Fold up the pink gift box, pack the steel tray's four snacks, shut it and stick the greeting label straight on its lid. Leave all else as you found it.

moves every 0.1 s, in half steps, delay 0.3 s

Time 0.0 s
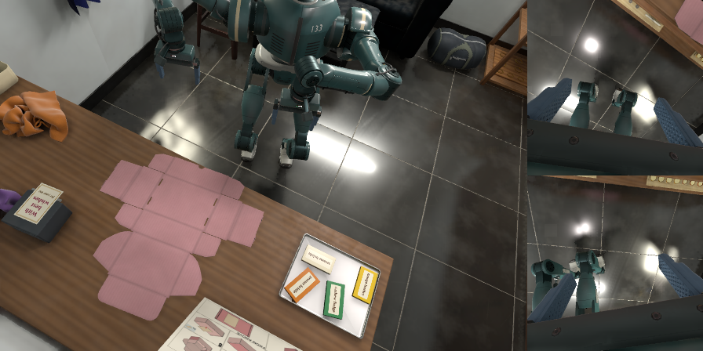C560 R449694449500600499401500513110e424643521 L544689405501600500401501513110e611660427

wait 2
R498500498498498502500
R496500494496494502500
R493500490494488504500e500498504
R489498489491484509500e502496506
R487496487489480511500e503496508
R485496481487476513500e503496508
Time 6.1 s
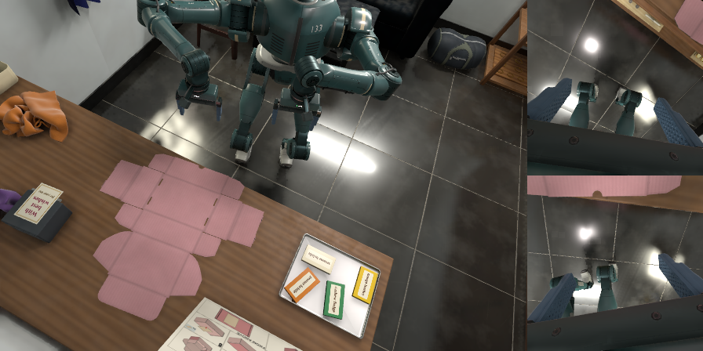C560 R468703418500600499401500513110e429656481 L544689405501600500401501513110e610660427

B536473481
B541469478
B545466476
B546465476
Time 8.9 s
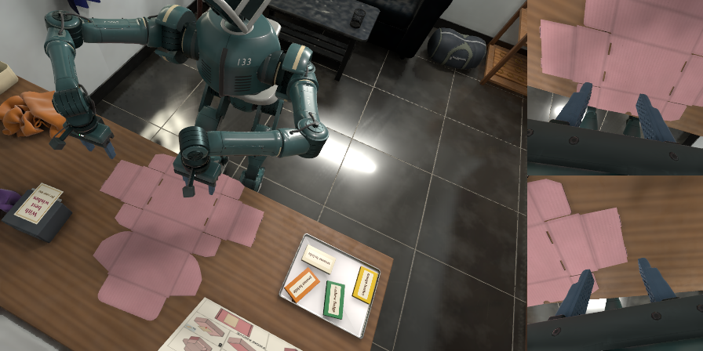C560 R399706378500600500406500534056e374656449 L478698349501600500406500534056e547659369

R515508461 L537526461
R515508463498498500481 L537524461500498500482
R515510463 L539524459
R513510461500500500481 L537526461500500500481
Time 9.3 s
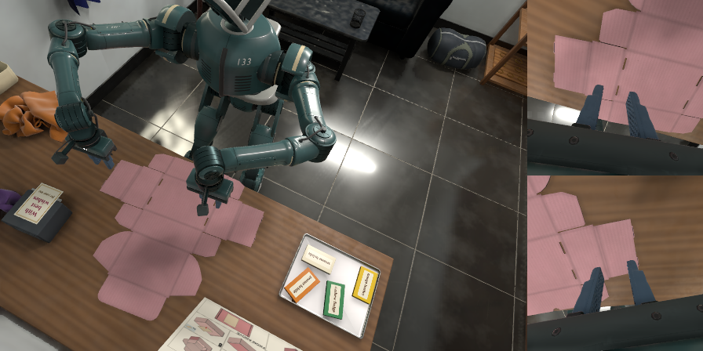C560 R402708369500600501406500534028e378656441 L486704340500600500406500534028e553662368

R513510461 L537526461
R513508465 L535524463
R508504477 L522514478
L506504494
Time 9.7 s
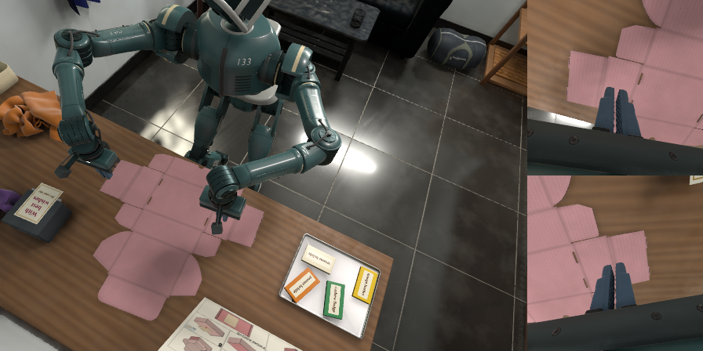C560 R405710361500600501406500533000e384657433 L494710331500600501406500534001e558665368

hold
hold
R493544486 L495544484
R486588473 L488586471
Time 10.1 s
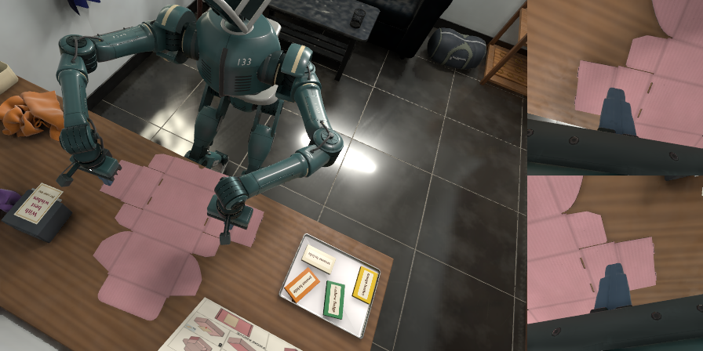C560 R406711357500600500406500533000e388658429 L498712327500600500406500533000e560667368

R484604471500502500500e514544475 L485600467
R488590475 L490586471498502500500
R491574481 L494572478
R493562486 L495560484
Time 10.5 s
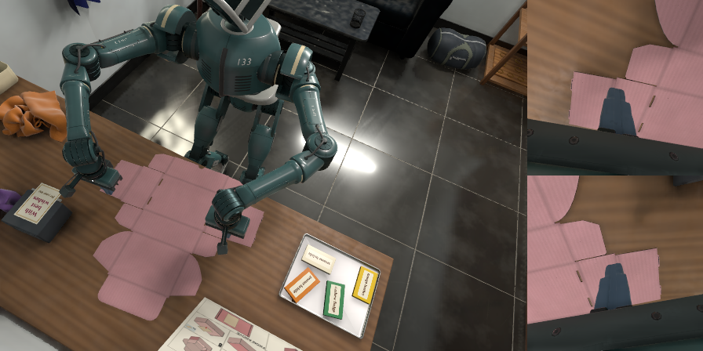C560 R404724353500600501406500534000e389663427 L496724323500600501406500533000e557671367

R495548492 L495548492
R500536498 L498534498
R500520500 L500520500
hold
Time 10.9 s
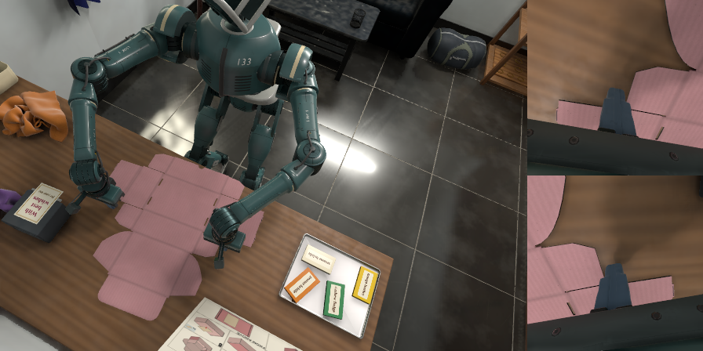C560 R402741349500600500406500534000e392673422 L494741318500600500406500534000e551680367

hold
R506506498 L492506503
R514502495 L486502505
R519502493 L481502507
R518502495 L483502507
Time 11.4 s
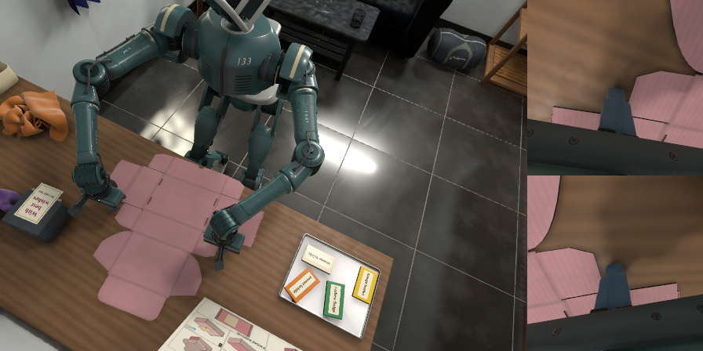C560 R402742349500600500406500534000e393674422 L494742318500600500406500534000e551681367

R514502497 L488502505
R508502497
hold
hold
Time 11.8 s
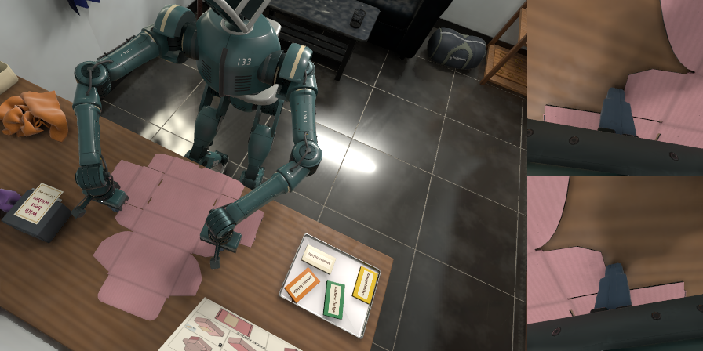C560 R405742348499600500406499534000e394674421 L492742319500600500406500534000e549681367

R508496497 L490496503
R508490497 L490490503
R510484497 L488482503
R510480497 L488478505
R512476497 L486478505
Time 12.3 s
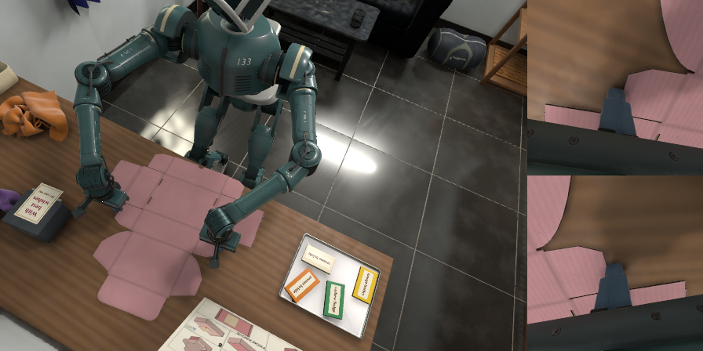C560 R405742348499600500406499534000e394674421 L492742319501600500406501534000e549681367

R514474495 L484476507
R518472495 L481472507
R523470492 L477470510
R529470490 L471468512
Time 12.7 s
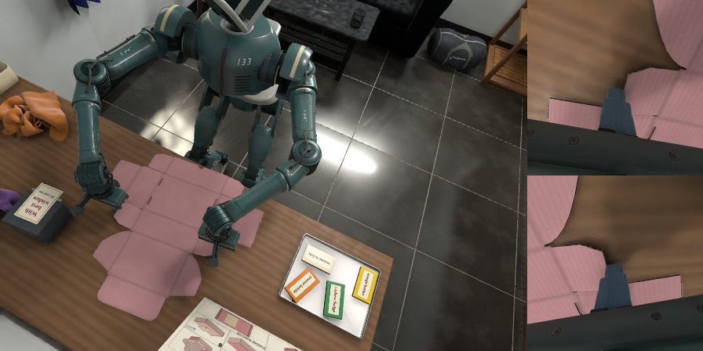C560 R405738348499600500406499534000e394672421 L491738319501600499406501534000e549679367

R535472487 L465470513
R541476487 L459476515
R547480484 L455482517502502504500
R551490482497500490500 L453490518505500508500
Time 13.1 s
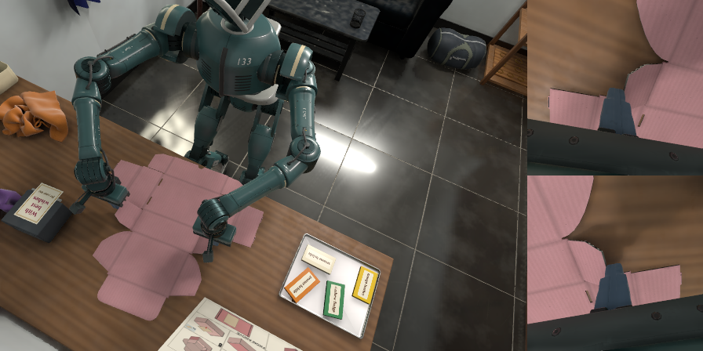C560 R409731347499600500406499535000e396669420 L487731321501600499406501534000e547676367

R551500482495500482500 L453492516505500516500
R549518482492498475500 L451508516508500525500
R547534484490498469500 L455524515512500531500
R541544485490500471500 L461534513512500529500
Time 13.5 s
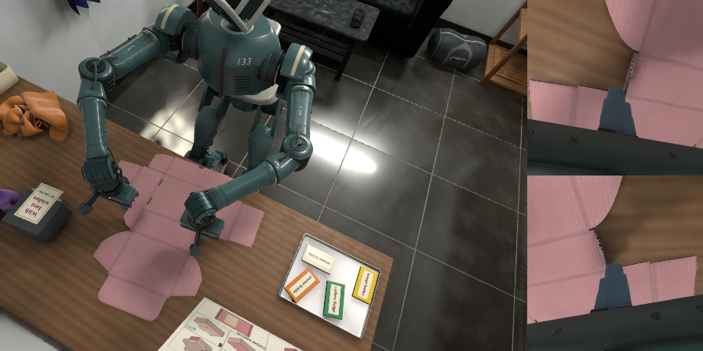C560 R418726343504600498406504535000e400667417 L478727325497600502406496534000e541674367

R537534487492502477500 L465534513508500523500
R529534490495500482500 L473536510505500518500
R519536493495500486500 L479538508505500514500
R512532495495500492500 L486534505
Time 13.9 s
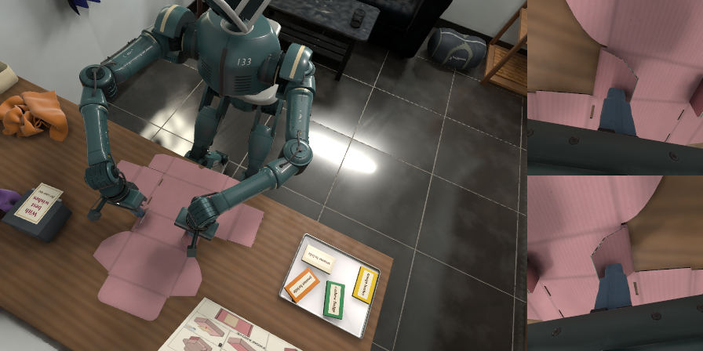C560 R428732340524597491409525533000e399673417 L468732328476597509409474533000e542680367

R506528498 L494528502500500502500
R504516500 L498518502
R498502500 L502504500
R488472507502500502500 L512472497500500496500
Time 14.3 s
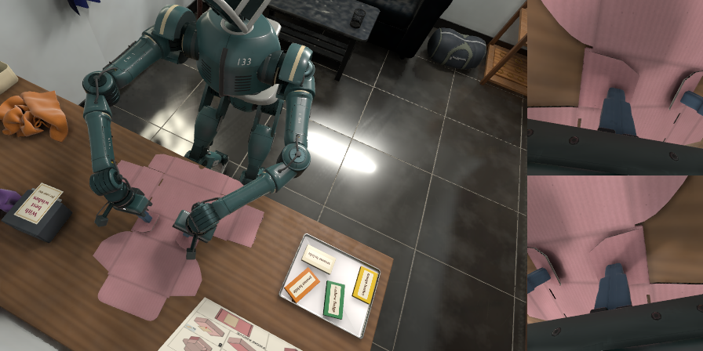C560 R432740338532594488412534532000e399679418 L464739329468594512412466532000e542686368

R477436514505500508500 L526438496499500492500
R473420520505500514500e488442507 L532420500495500486500
R476428528507500519500 L534428503493500481514
R483444543508500521500 L531444512492500479508
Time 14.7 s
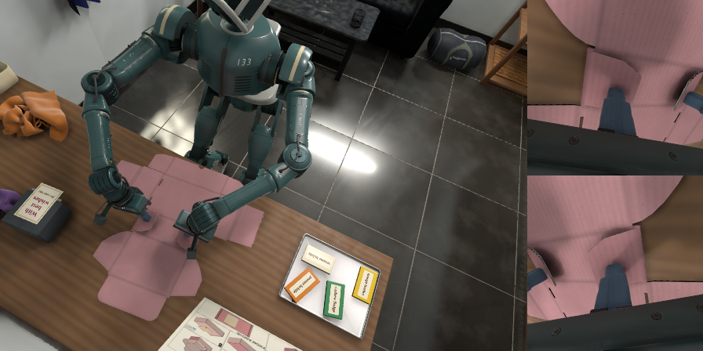C560 R430736339531595489411533532000e398679418 L466735329469595511411467532000e543685368

R490460559507500519500 L523458518495500480517
R500474580507500516500 L514472527495500482500
R509484598505500512500 L505484534495500484526
R514492603505500510500 L499494534495500484500
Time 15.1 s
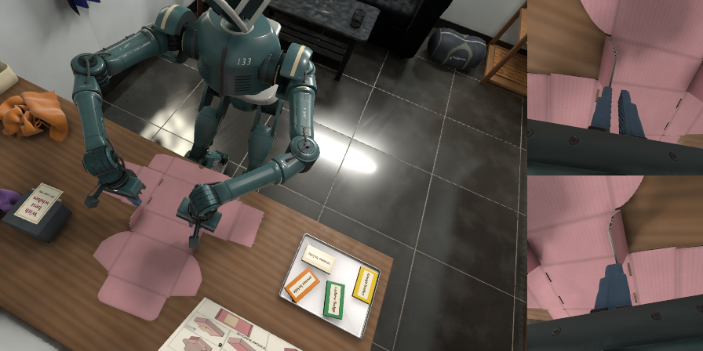C560 R426721347517598493408518534000e395667421 L473721331483598506408482534006e546675367

R515496599505500510500e465476545 L494500533495500486522
R519500595505500510500 L492502531497500488500
R523500593505500510500 L488504529497500492518
R533504586505506508500 L482508525
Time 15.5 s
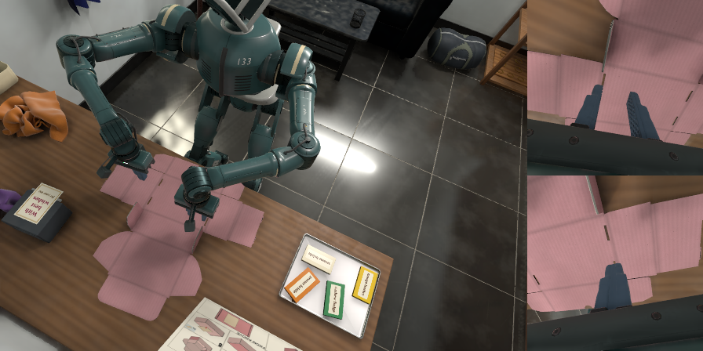C560 R428718368508600497406508534000e385661431 L474718338495600502406495534038e545671367

R544508577504514506500 L480510524500500500518
R557510566504524502500e512482493 L480512524
R569514559502534500500e521484480 L478510524502500500519e484498501
R576518556502538500500e528490470 L476510524
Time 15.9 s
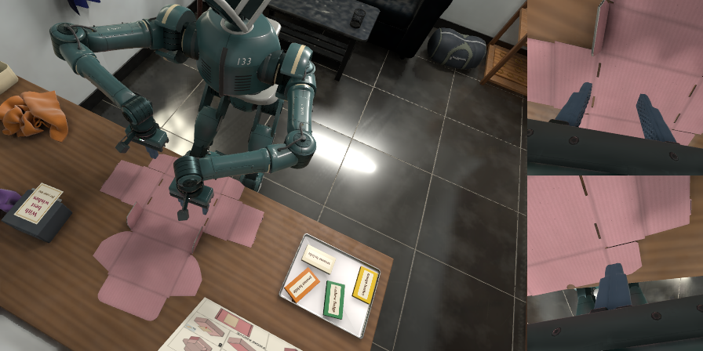C560 R435718388500600499407501538000e380657438 L471719344500600500406500534065e542670367

R574518549502534500500e533492463 L477510520
R546510529500522498500 L487508513
R517502509500508498500
hold
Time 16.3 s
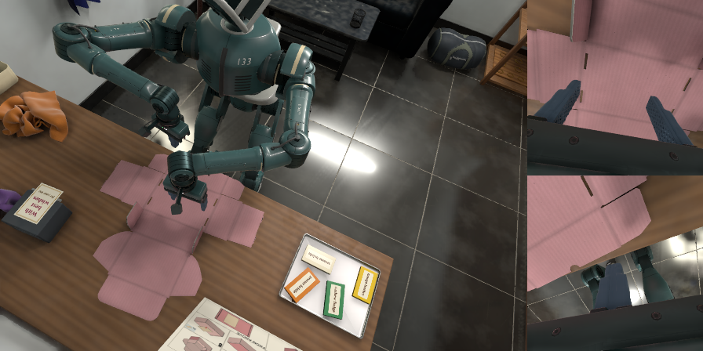C560 R450722401499600500419499559000e384654435 L466722349500600500406500534088e539670368

hold
L500500500
hold
R508514495500502500500 L500518500
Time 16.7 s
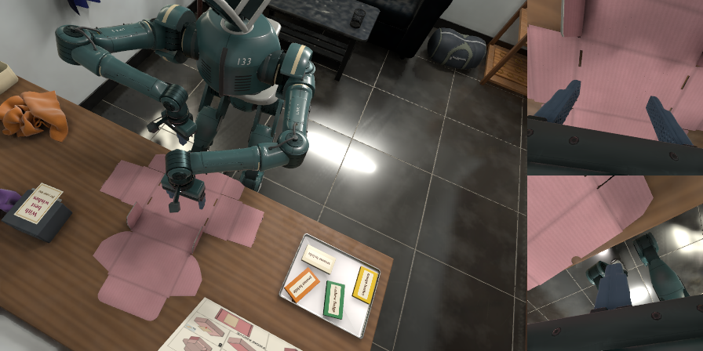C560 R454722403500600500423500564000e387653432 L465722350500600500406500534088e537671368

R523540490500506500500 L500548498
R533556487500508500500 L502568498
R531556488500510500500 L502568498
R525550490500508500500 L500558500
R521544492500504500500 L500550500
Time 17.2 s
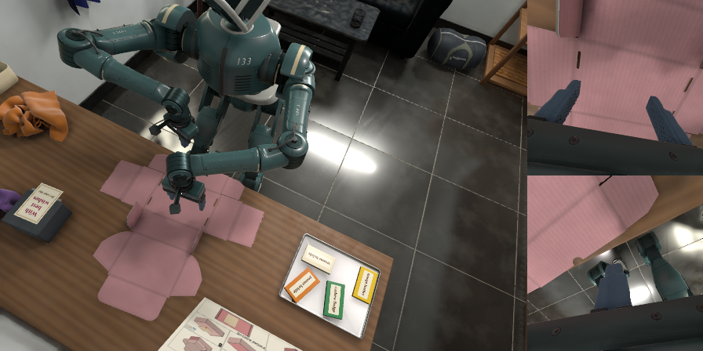C560 R457727402500600500425500566000e389655429 L465727350500600500406500534088e537673368

R514536493 L500544500
R508530495e511512489 L500540500
R502522494500502498500e506506496 L500538500
R495512486 L500540500
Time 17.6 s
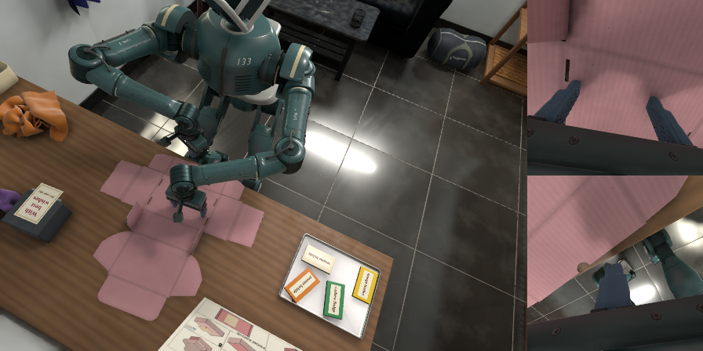C560 R462738399500600501429499570000e395661422 L465740350500600501406500534088e537680368

R493504481500500500500
R492502479
R495502482
R495502488
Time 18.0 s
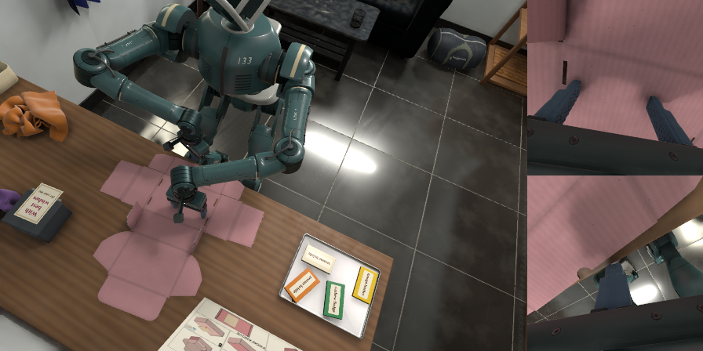C560 R463742398500600500429500571000e396663420 L465741350500600500406500534089e537681368

hold
hold
R495502486
R495502484
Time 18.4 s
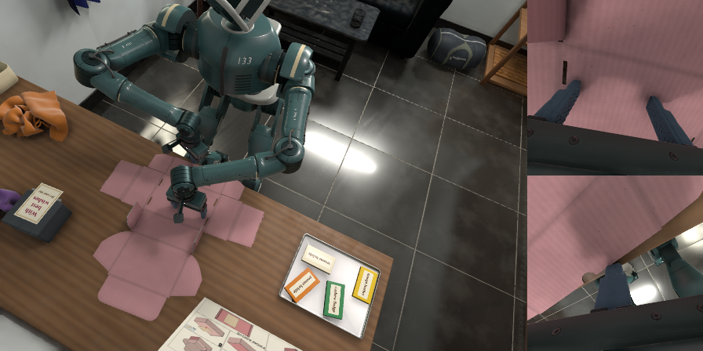C560 R463742397500600501429499570000e397663420 L465741350500600500406500534089e537681368

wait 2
R495498484
R495492484
R495484484
R495480484
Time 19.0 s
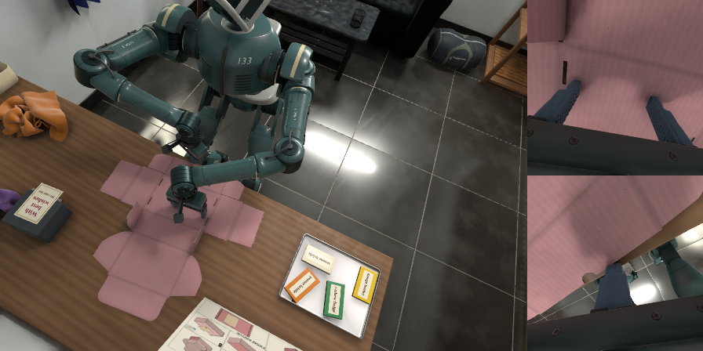C560 R463742396500600501429499570000e396663420 L465741350500600500406500534089e537681368

R495478482
R495474480
R492470477
R490468473 L500540502502502500500
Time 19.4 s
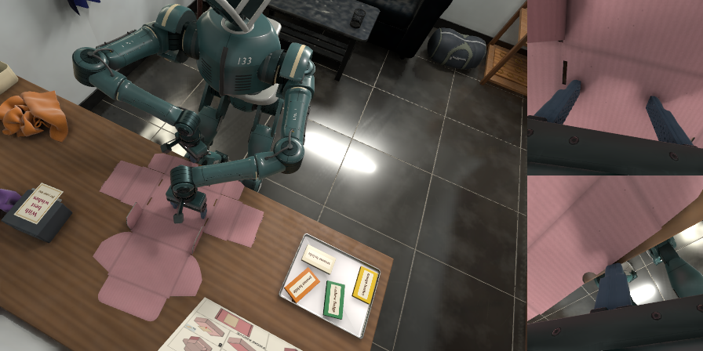C560 R462740396500600502429499570000e396662421 L465741349500600500406500533088e537681368

R485468467496496496500
R477472466493488490500
R463476467487478481500
R450480470482470473500
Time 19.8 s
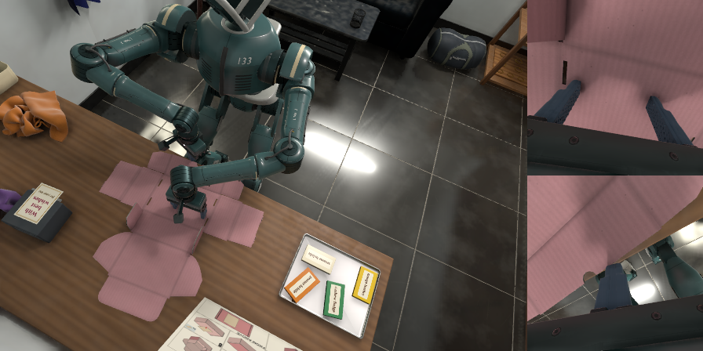C560 R462734394500600502429499570000e396659422 L465741349500600499406500533088e537681368

R502506498502502502500 L498504496500500500500
hold
hold
hold
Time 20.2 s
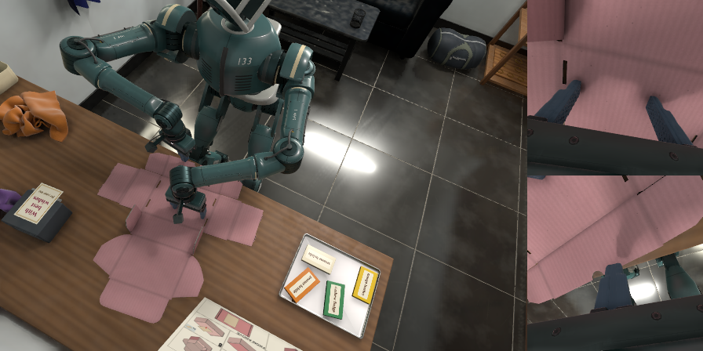C560 R455728389514599495420514558000e385661431 L464741349500600500405500532088e537681368

hold
R504504522492502507500 L504500496500506500496
R505512544485504515500 L509496491502512500492
R507522542483508517500 L511496487500514500500
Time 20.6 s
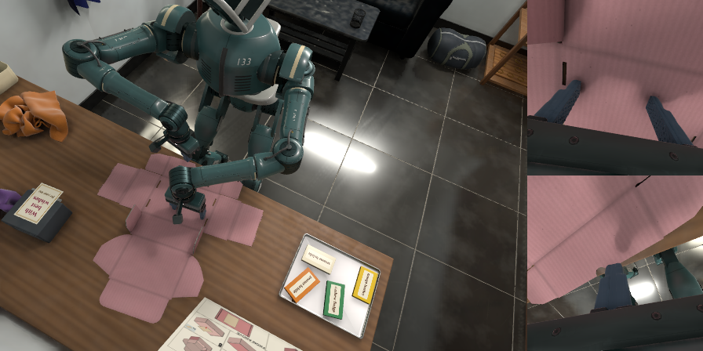C560 R458729390508600499423507563000e390660426 L464741349500600499405500532088e536681368

R506530528483512513500 L509500489500514500500
R501536512483508509500 L506514494
R500536500486502505500e513506487 L502526498500502500500
R497526490 L500532500
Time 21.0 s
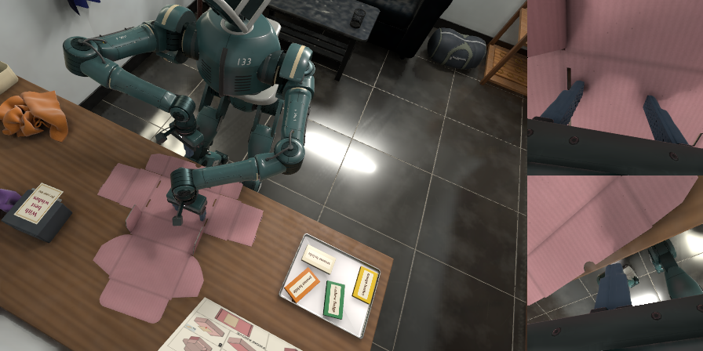C560 R460732397499599490425506566000e392657425 L466741347500600500408500539080e537680368

R495514484 L500540500
R493504481500500500500 L500542500
R492498479
R495488480
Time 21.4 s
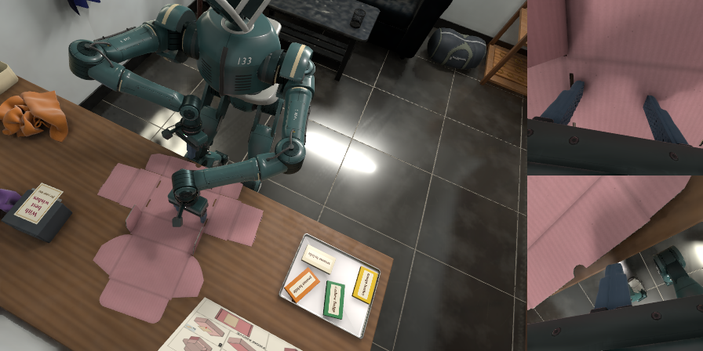C560 R460738398494598480427509567000e395658423 L466741346500600500409500542080e538681368

R495482482
R490476479500498498500
R486474475498496496500
R480476471495490492500
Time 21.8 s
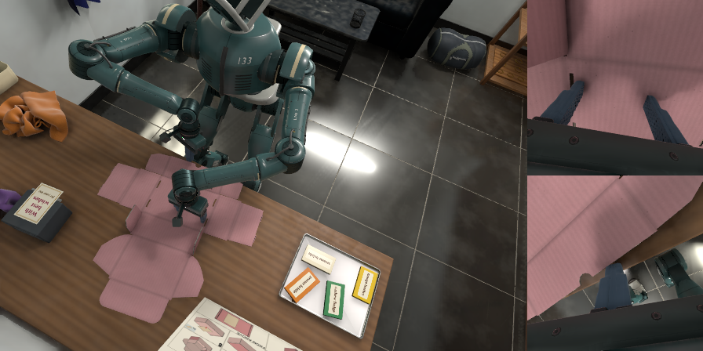C560 R459737395493598480427509567000e394658423 L466741346500600500409500542080e538681368

R472478472495484488500
R464480471493478484500
R458482469492474479500
R454484469494472476500
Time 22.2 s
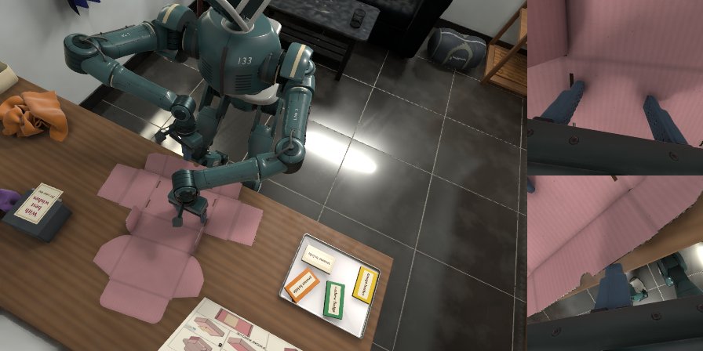C560 R457731392498598479424512564000e391656427 L466741346500600499409500542080e537681368

R452486470496472478500
R457488463499468482500
R463494457503468484500
R466506450509478489500
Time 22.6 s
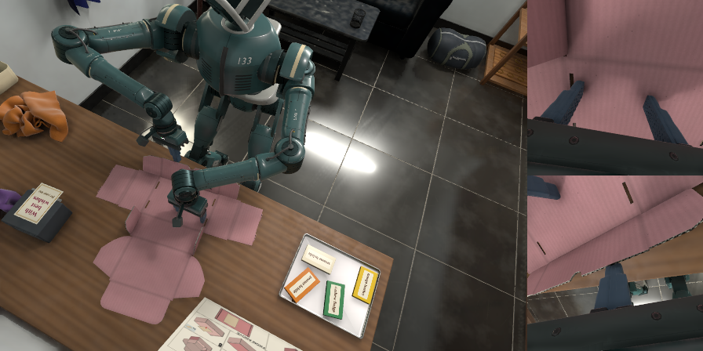C560 R449727387518595476416528547000e378660440 L466741346500600499409500541080e537681368

R472518444512488493500
R480528443508496497500e520512466
R482536451
R487544463 L502542502502504500500
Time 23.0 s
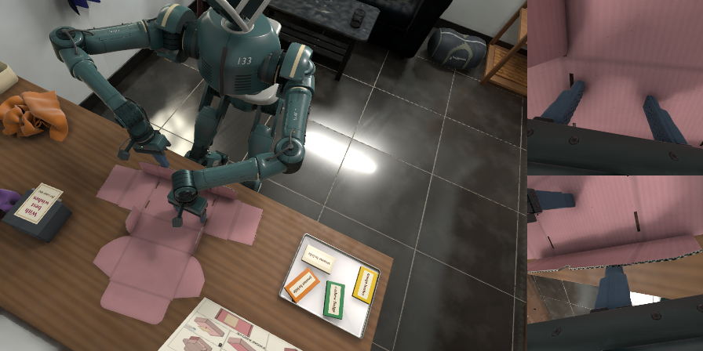C560 R441725379534593484412537529000e374666444 L466741346500600499409500541080e537681368

R490548473500500500500
R493548483
R495554484
R495552488
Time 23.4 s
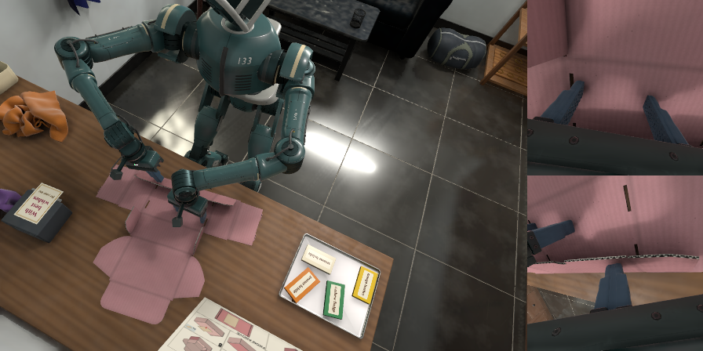C560 R438731369536593488412538529000e378669437 L466741346500600499409500541080e537681368

R498542496
R501514520
R506486548506500504500
R505464566507500510500
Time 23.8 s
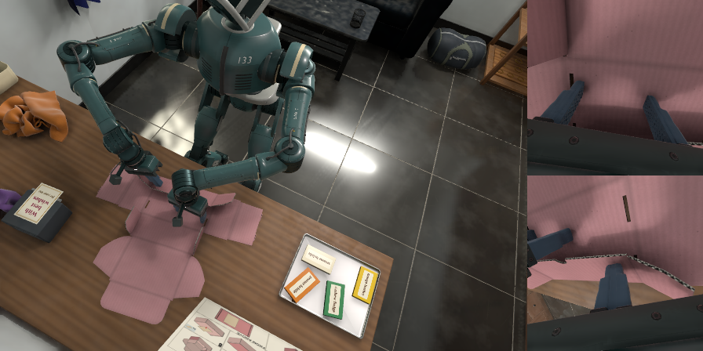C560 R437734367536592487412539528000e379671437 L466741346499600499409500541080e537681368

R501454566507500517500e490452525
R491468567512500529500e503446510
R483490565515500539500e512450497
R480516554515500539500
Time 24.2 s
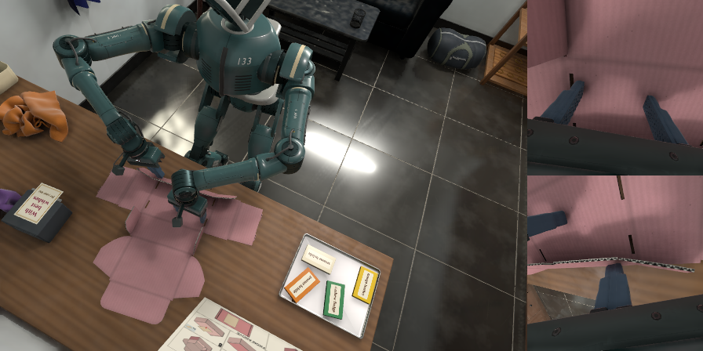C560 R438730376533594488411535529000e376668441 L466741346500600499409500541080e537681368

R479540538513500533500
R480566522507500519500
R485578511
R490554505
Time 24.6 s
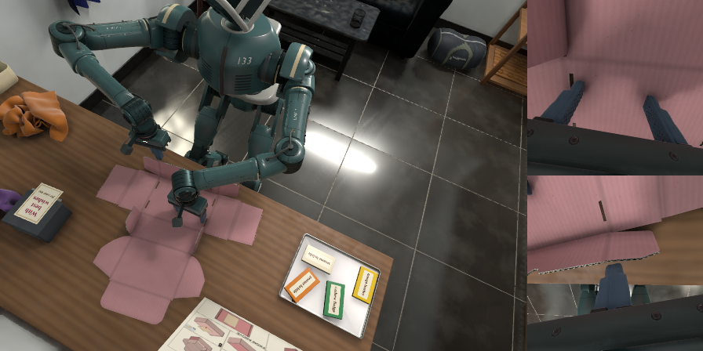C560 R436726390508600497405509531000e377658441 L466741346500600499409500541080e537681368

hold
hold
hold
hold
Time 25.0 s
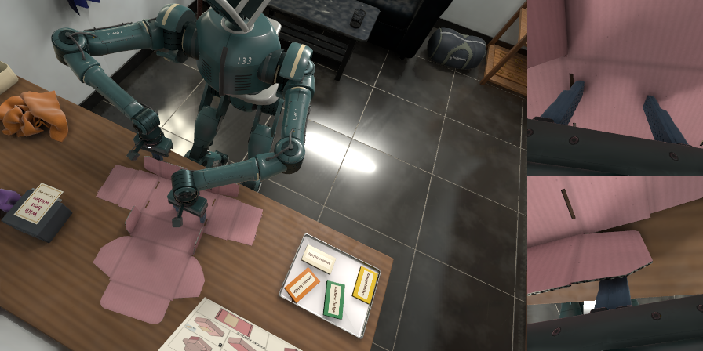C560 R432740394500600500405500531000e378663439 L466741346500600499409500541080e537681368

R500504496
R500506494
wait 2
R495502492500498500500
R489502489
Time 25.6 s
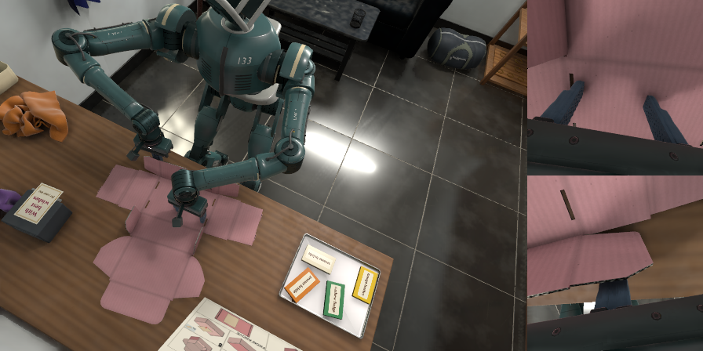C560 R432740394500600500405500531000e378663439 L466741346500600499409500541080e537681368

R475504482
R460504473
R459502465
R467502456
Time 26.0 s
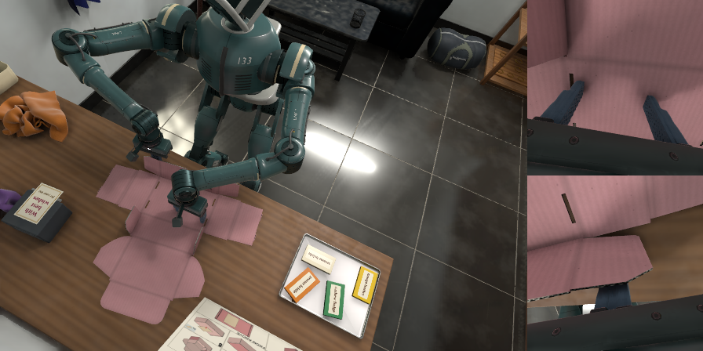C560 R431740393499600500405500530000e378663439 L466741346500600499409500541080e537681368

R478504449e513496483
R486504447500498500500
R496502446
R506504445
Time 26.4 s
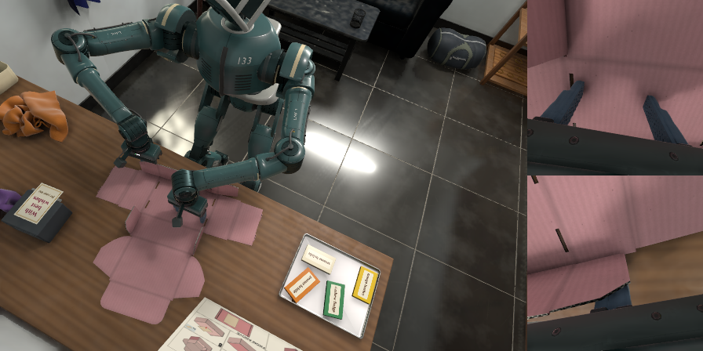C560 R423740386500600500405500530000e377664440 L466741346500600499409500541080e537681368

R518504448
R529504454
R535504461
R540502469
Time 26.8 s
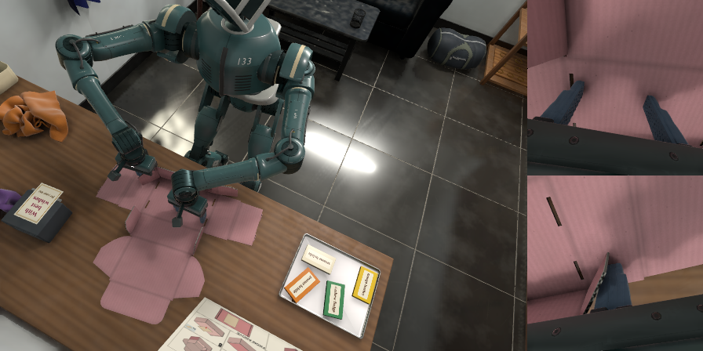C560 R423740373500600500404500529000e384665431 L466741346500600499409500541080e537681368

R545502479
R545504489
R544506497
R542504505
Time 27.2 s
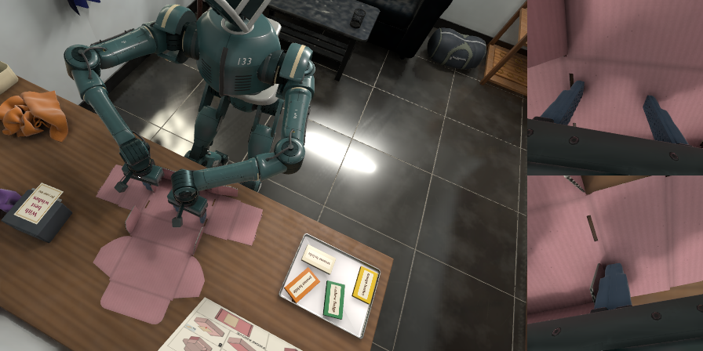C560 R430740367500600500404500529000e389666426 L466741346500600499409500541080e537681368

R535504509
R529504512
R523504514
R517502513
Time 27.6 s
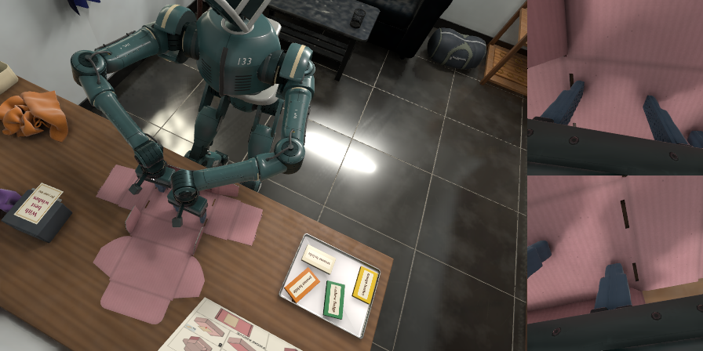C560 R440740366500600500404500529000e394666422 L466741346500600499409500541080e537681368

R508502505
R500502496
R479504482e498494502
R456504471e490502507
